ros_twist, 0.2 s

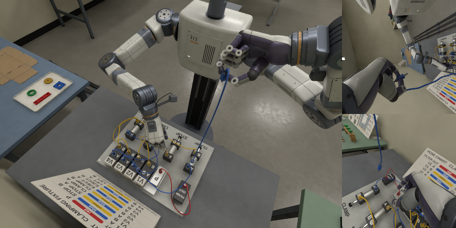R 533 51 217, -17 29 -94, 86 50 0, 20, tips 14 22 124, 15 71 125, 6 43 74, -10 41 66, -21 39 59. L 488 165 615, 63 -53 -57, 64 77 0, 2, tips 22 -34 105, 18 -57 110, 7 -45 62, -10 -43 56, -22 -42 51. Base. Camera 814 210 897, -51 -26 -82, -50 87 3

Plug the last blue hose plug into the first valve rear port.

right_twist: {linear: {x: 0.000, y: 0.000, z: 0.000}, angular: {x: 0.00, y: 0.00, z: 0.00}}
right_gripper: {position: 0.020}
right_thumb: {thumb_x: 0.000, thumb_y: 0.000, thumb_z: 0.000}
right_index: {index_x: 0.000, index_y: 0.000, index_z: 0.000}
right_middle: {middle_x: 0.000, middle_y: 0.000, middle_z: 0.000}
right_ring: {ring_x: 0.000, ring_y: 0.000, ring_z: 0.000}
right_little: {little_x: 0.000, little_y: 0.000, little_z: 0.000}
left_twist: {linear: {x: 0.000, y: 0.000, z: 0.000}, angular: {x: 0.00, y: 0.00, z: 0.00}}
left_gripper: {position: 0.000}
left_thumb: {thumb_x: 0.000, thumb_y: 0.000, thumb_z: 0.000}
left_index: {index_x: 0.000, index_y: 0.000, index_z: 0.000}
left_middle: {middle_x: 0.000, middle_y: 0.000, middle_z: 0.000}
left_ring: {ring_x: 0.000, ring_y: 0.000, ring_z: 0.000}
left_little: {little_x: 0.000, little_y: 0.000, little_z: 0.000}
cmd_vel: {linear: {x: 0.000, y: 0.000}, angular: {z: 0.00}}
